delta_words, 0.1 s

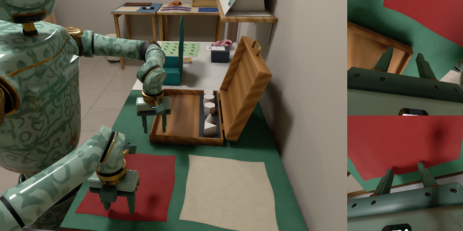R -149 550 386, 0 100 0, 99 0 -15, 57. L -73 517 677, -1 100 0, -100 -1 -8, 54. Base. Camera 1360, -1 56 83, 100 1 0

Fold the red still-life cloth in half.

R up 1 tipaway 0 L left 32 down 8 near 51 cw 10 B500500500
